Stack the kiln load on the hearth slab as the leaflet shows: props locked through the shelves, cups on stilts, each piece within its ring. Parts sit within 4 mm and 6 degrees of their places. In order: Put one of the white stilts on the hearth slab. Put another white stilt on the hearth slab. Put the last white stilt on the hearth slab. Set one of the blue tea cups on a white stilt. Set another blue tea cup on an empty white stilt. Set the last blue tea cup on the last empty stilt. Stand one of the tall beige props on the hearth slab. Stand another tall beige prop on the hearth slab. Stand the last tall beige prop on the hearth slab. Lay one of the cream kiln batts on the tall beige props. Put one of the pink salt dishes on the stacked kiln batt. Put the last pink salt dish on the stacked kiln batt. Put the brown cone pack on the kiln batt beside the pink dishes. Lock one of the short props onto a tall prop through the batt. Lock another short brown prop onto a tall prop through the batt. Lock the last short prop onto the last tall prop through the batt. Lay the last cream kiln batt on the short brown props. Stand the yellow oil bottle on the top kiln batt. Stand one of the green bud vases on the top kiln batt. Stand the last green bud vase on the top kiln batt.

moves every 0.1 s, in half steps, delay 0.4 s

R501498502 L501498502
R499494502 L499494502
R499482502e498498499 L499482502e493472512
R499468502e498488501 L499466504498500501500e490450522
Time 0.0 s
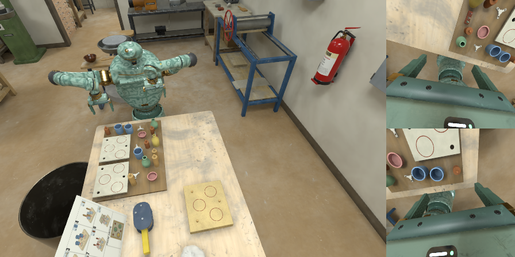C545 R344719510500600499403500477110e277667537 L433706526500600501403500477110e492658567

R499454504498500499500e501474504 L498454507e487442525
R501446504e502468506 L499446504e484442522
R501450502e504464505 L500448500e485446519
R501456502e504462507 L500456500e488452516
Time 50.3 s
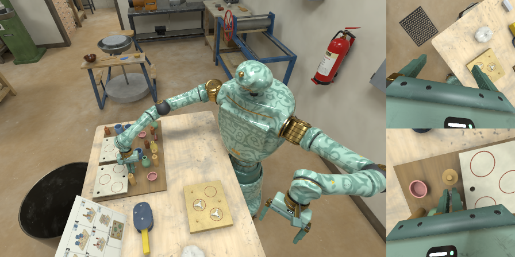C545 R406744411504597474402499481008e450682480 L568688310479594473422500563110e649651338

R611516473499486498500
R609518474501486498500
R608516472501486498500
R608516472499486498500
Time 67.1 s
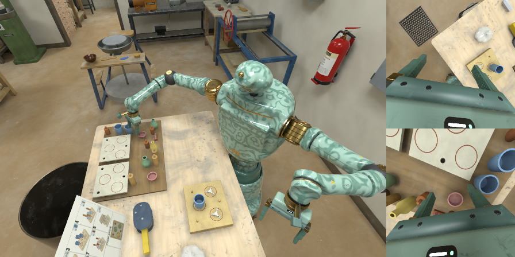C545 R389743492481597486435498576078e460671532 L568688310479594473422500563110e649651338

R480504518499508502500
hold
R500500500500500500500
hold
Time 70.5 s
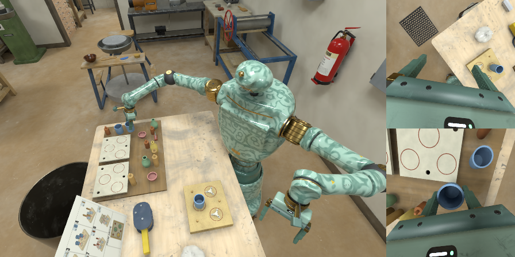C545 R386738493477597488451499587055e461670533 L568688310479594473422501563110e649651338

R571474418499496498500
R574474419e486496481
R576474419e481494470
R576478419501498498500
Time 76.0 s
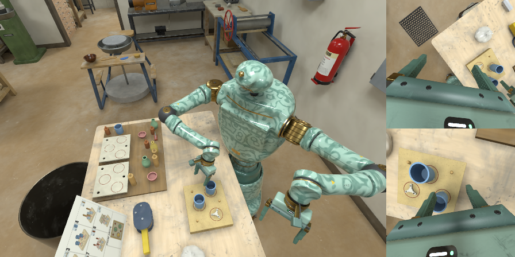C545 R497737392474595483444500583071e459671450 L568688310479594473422500563110e649651338

R408494555498506507500
R410494556498506507500
R408494557496506507500
R409494559496506507503
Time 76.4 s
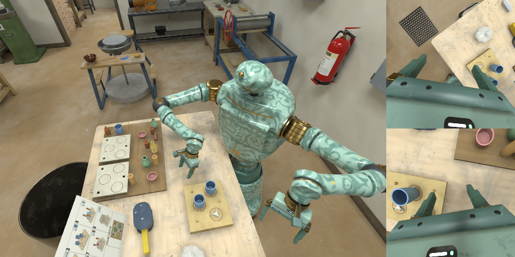C545 R478736402470594482447499585074e452670465 L568688310479594473422500563110e649651338

R412494560498506507500
R412492560498508507500
R412494562497508509500
R413496564496506507500
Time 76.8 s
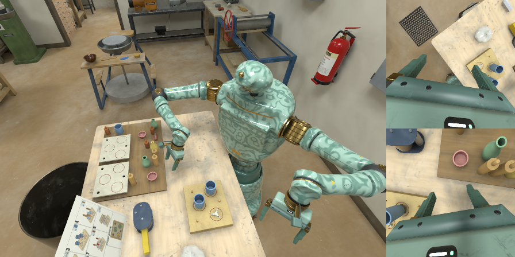C545 R455734416464591481451499587077e448671492 L568688310479594473422500563110e649651338

R415498563498506507500
R415500565498506507503
R416506567496506507500
R416508569496506507500
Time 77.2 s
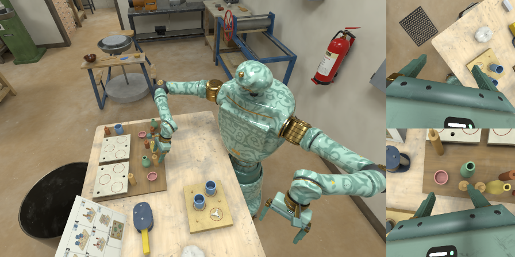C545 R436733430458589481456498590077e451671511 L568688310479594473422500563110e649651338

R419510570496506507500
R419512570498506507500
R419512572498508507500
R421512572496508507500
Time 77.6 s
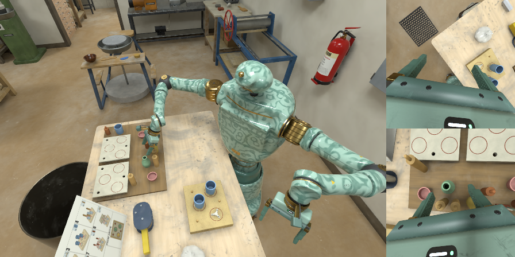C545 R420734442454587481459498591080e454671521 L568688310479594473422500563110e649651338

R424512573496506507500
R424510573496506507500
R426512574496506507500
R427512576496506507500
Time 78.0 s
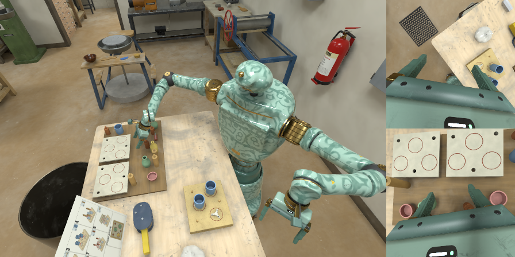C545 R402737458449584482464498593080e459671530 L568688310479594473422500563110e649651338

R427512578498506507500
R427512578498506507500
R429512578496506507500
R430512580496506507500e489504484
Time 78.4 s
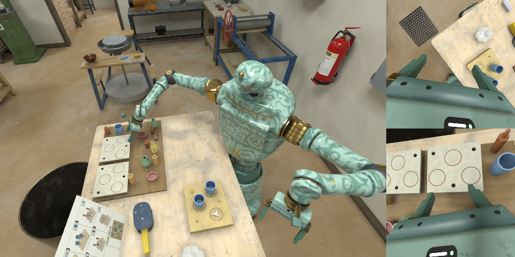C545 R383740477443580482468499595080e462671535 L568688310479594473422500563110e649651338

R432512581498506507500
R435510576498506507500
R449510561497506505500
R463504544497504505500
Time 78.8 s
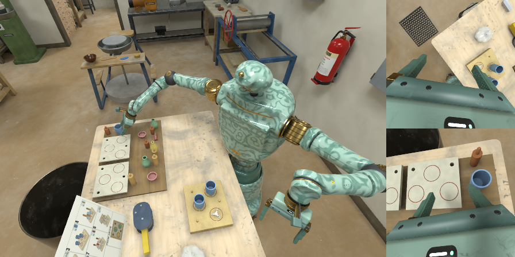C545 R368743495439577483472499596080e461672533 L568688310479594473422500563110e649651338

R480502523
hold
hold
hold
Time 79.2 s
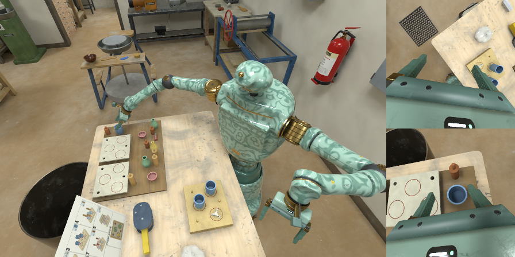C545 R356745509435574484476500597080e458675527 L568688310479594473422500563110e649651338

hold
hold
R502500499
hold
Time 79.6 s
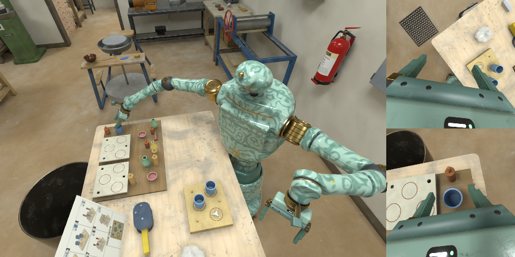C545 R355745509435574484476500597080e457676526 L568688310479594473422500563110e649651338

hold
R498522501500502500500
R496542501
R498544499
R500536500
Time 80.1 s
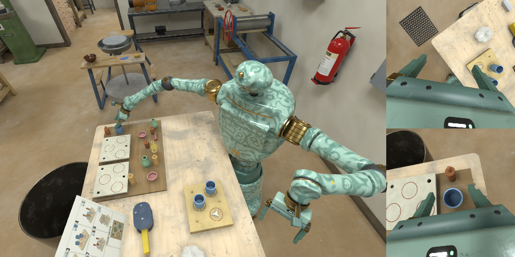C545 R355745509435574484476500597080e457676526 L568688310479594473422500563110e649651338

R501528502
R501524502
R500514500
hold
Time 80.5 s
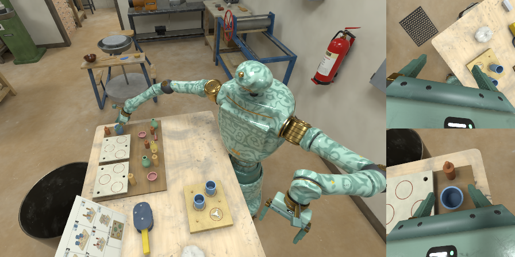C545 R355753509435574484476500597080e456682521 L568688310479594473422501563110e649651338

hold
R500498500499500498468
hold
hold
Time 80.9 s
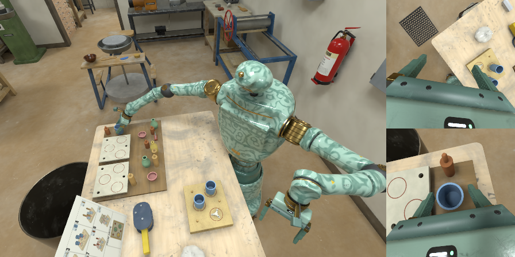C545 R355758509435574484477500597080e456685519 L568688310479594473422500563110e649651338

hold
hold
hold
R503468497
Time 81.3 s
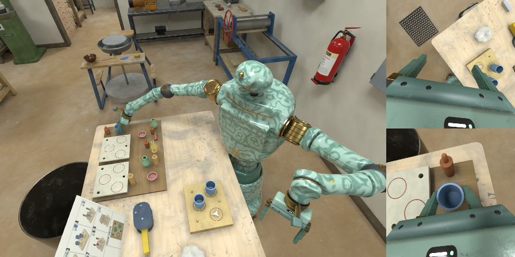C545 R355758509435575484477500597055e456685519 L568688310479594473422500563110e649651338

R509440489
R529436464500496500504
R549448435500492500500
R559462418500490500500
R563470412500488500500
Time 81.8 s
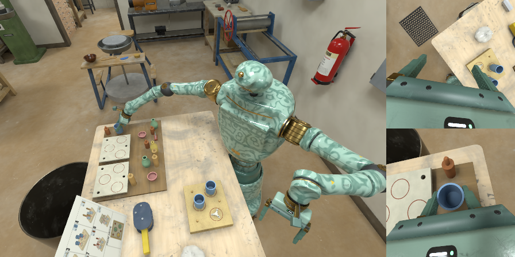C545 R355751508435575484477500597055e456680523 L568688310479594473422501563110e649651338

R567474409498488501500
R567474411498488499500
R567474411499488498500
R568474413500488500500
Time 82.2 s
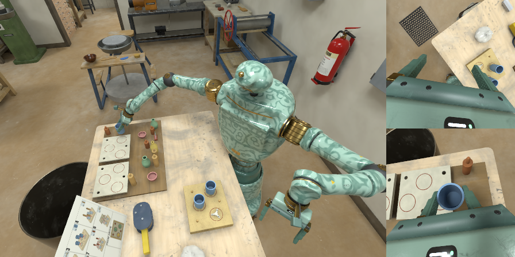C545 R365743494436574481471499596055e460672531 L568688310479594473422501563110e649651338

R568476415500490500500
R570476414499490498500
R570476414499488498500e487494485
R571476416500488500500e485492479
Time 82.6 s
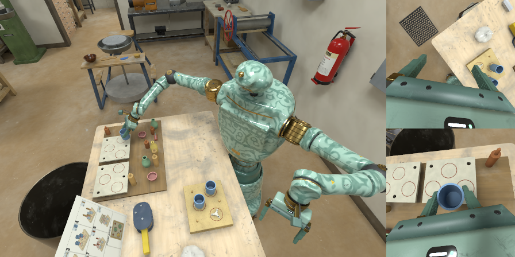C545 R381737473438574475462500593055e462670535 L568688310479594473422501563110e649651338

R571474418500488500500
R574476419502488499500
R574476419500488500500
R575480421500488500500
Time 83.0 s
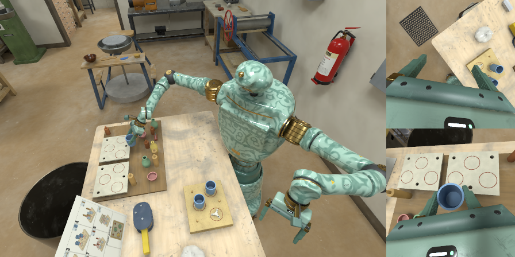C545 R397732454440574470455500589055e460669532 L568688310479594473422501563110e649651338

R575486423500490500500
R579490422499490498500
R579494422499488498500
R579500424500488500500e478500425
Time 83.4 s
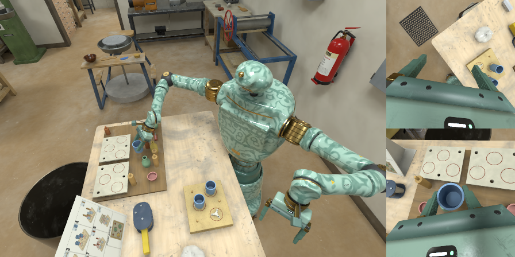C545 R413727436443574465448500585055e456669525 L568688310479594473422501563110e649651338

R582502425500488500500
R582502425500488500500
R583504427500488500500
R583502427500488500500e493504408
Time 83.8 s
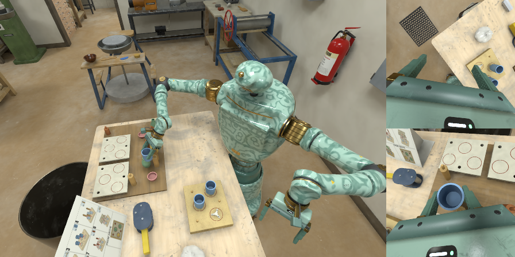C545 R430726419446574460441500581055e451670511 L568688310479594473422501563110e649651338

R585502429500488500500e500500402
R587502428500488500500
R588502430500488500500
R588502432500490500500
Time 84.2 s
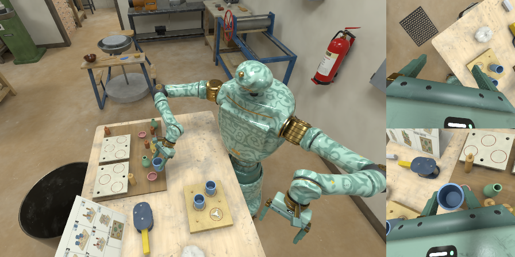C545 R448727402450574456434500575055e448671492 L568688310479594473422501563110e649651338

R589502434500490500500
R589502434499488498500e533504409
R587502436499488498500e539504413
R590502438500488500500e546506415
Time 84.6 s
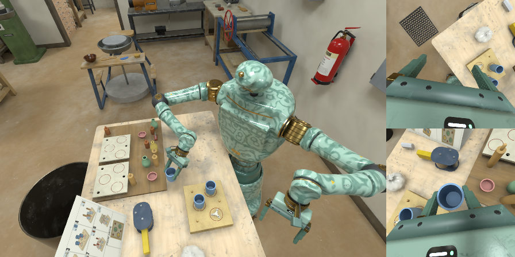C545 R465727388453574452429500570055e449672476 L568688310479594473422501563110e649651338

R592502437498488501500e551508418
R592502437498488501500e556508423
R592506439500488500500e562510427
R590512444499488498500
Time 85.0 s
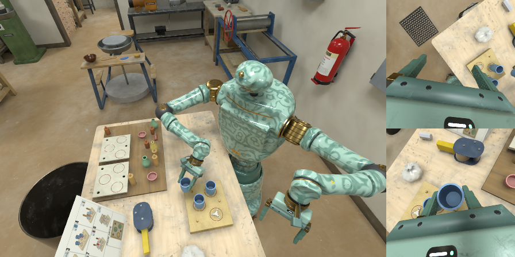C545 R486728372458575449423500563055e459674450 L568688310479594473422501563110e649651338

R583534450498490499500
R572552455498492501500
R553552467500492500500
R535542479
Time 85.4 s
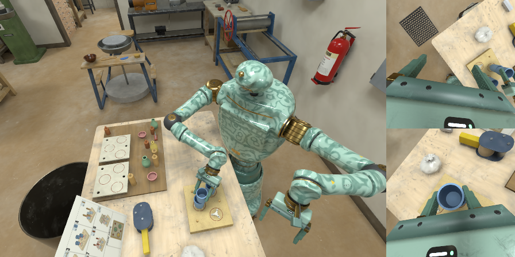C545 R504730360461575446418499557055e469676437 L568688310479594473422501563110e649651338

R516522491
hold
hold
hold
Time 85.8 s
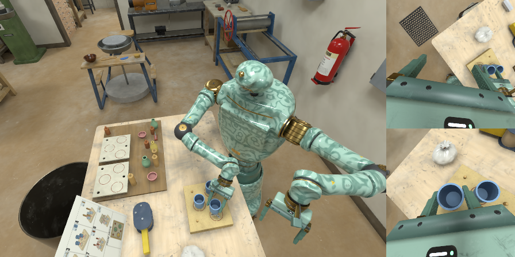C545 R519741350465575444415500553055e484685427 L568688310479594473422501563110e649651338

hold
hold
R499498502
hold
hold
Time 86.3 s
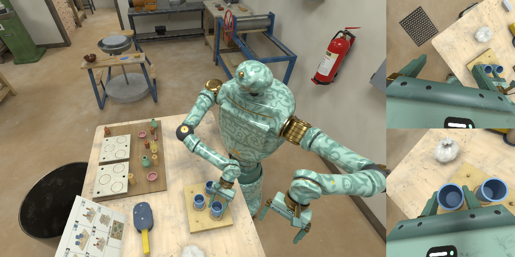C545 R519742350465575443415500552055e485685427 L568688310479594473422500563110e649651338

R501500502
hold
R501508502
R502522499498500501500e504508499
R504532499e506514500
R504528499e506514500
R502518501
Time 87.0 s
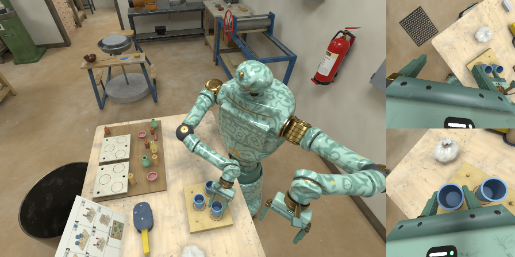C545 R519742350465575443415500552055e484686427 L568688310479594473422500563110e649651338

R501508502499500498500
hold
hold
R501502502500500500516
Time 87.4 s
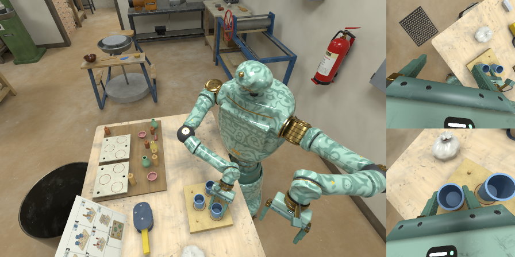C545 R520748350465574443415500552055e486689427 L568688310479594473422500563110e649651338

hold
R498500501
hold
hold
